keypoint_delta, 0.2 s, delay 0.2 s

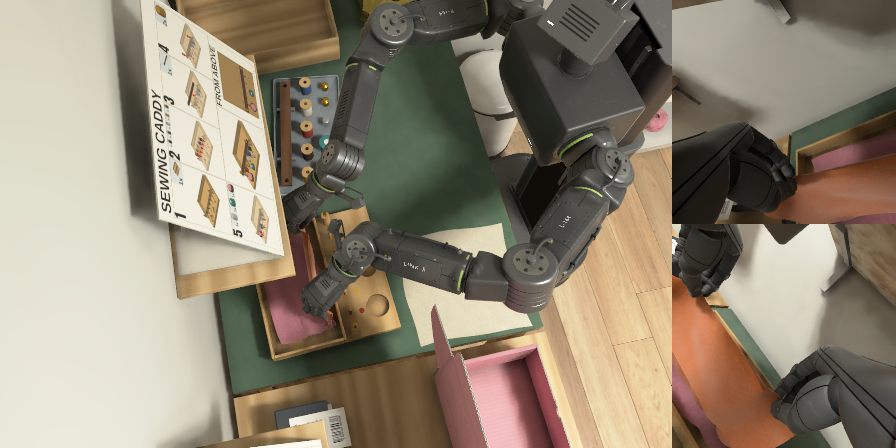R -132 1306 496, -11 99 -7, -85 -14 -52, 0, tips 13 37 102, 17 49 105, 3 49 105, -10 45 102, -24 47 91. L -96 1306 337, -8 99 -6, 78 10 62, 0, tips 13 -37 102, 17 -49 104, 3 -50 105, -11 -46 102, -24 -48 92. Base. Camera 1458, -4 93 36, 100 4 0

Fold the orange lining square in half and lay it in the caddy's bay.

Rt500505498i500496499m500498499r500500500l500500500 L501499501503501503496500497t501495498i501503499m500501500r500500500l500500500 B500500500
